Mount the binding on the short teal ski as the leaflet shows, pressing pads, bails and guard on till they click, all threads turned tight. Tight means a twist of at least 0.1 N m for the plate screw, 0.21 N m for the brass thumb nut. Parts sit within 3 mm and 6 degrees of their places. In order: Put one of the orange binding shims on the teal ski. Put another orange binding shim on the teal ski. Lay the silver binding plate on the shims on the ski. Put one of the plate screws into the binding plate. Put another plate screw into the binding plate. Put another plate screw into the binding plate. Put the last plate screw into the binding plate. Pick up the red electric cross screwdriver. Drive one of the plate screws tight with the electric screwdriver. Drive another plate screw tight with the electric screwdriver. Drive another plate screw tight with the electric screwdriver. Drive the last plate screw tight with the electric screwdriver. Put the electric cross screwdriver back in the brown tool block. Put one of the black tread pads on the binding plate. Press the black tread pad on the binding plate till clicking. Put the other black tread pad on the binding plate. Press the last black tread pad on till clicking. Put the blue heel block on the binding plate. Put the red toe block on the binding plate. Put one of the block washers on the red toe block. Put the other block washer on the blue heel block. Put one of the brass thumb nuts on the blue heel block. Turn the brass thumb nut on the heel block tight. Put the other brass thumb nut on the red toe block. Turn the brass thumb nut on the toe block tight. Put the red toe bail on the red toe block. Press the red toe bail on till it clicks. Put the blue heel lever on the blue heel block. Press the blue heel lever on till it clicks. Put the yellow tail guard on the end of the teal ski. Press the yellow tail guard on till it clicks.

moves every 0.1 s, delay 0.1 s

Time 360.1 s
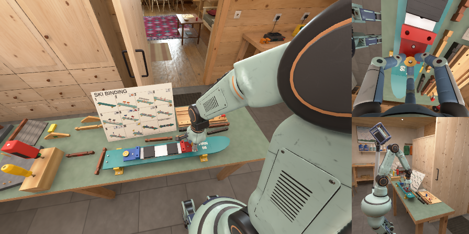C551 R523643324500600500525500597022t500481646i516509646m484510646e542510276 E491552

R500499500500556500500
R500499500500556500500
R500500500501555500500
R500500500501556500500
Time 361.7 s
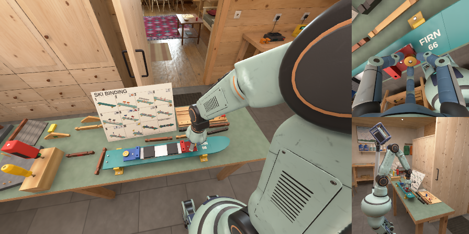C551 R523643324500600500559500419032t500475646i520512647m479512646e543510276 E491552

R500500500500496500500t500499500
R500500500500477500500i501500500
R500500500500457500500i501500500
R500500500500447500500
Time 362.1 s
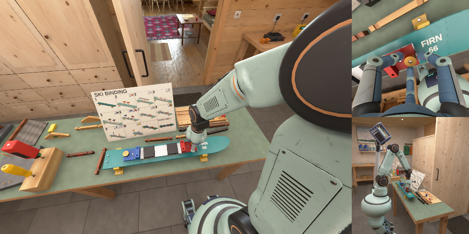C551 R523643324500600500576500435035t500474646i522513647m478513646e543510276 E491552

R500500500500445500500
R500500500500445500500
R500500500500445500500
R500500500500444500500
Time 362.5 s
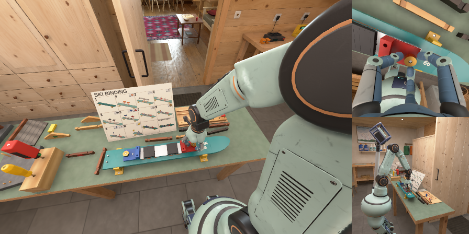C551 R523643324500600500599500511036t500474646i522513647m478513646e543510276 E491552

R500500500499445500500
R500500500499445500500
R500500500500444500500
R500500500500444500500
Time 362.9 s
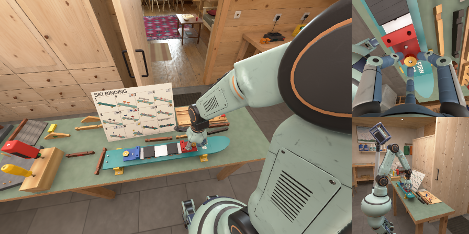C551 R523643324500600500559500581036t500474646i522513647m478513646e543510276 E491552

R500500500500445500500
R500500500500445500500
R500500500500444500500
R500500500499444500500
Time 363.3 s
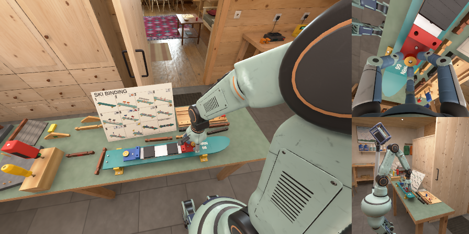C551 R523643324500600500481500598036t500474646i522513647m478513646e543510276 E491552

R500500500499444500500
R500500501500445500500
R500500500500444500500
R500500500500444500500
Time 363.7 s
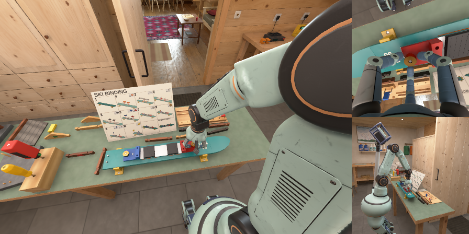C551 R523643324500600500415500552036t500474646i522513647m478513646e543510276 E491552

R500500500500444500500
R500500500500444500500
R500500500500444500500
R500500500500444500500
